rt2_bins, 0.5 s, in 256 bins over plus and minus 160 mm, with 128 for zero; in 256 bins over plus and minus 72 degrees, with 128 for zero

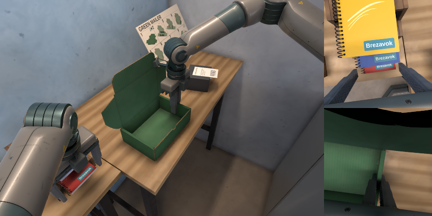R 649 -196 32, 1 0 -100, -5 -100 0, 9. L 706 225 71, 17 0 -99, 1 -100 0, 114. Base. Camera 353 309 574, 43 -60 -67, -83 -56 -3

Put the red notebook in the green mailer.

0 128 128 132 128 128 128 200 128 128 127 128 128 128 73 128 128 128
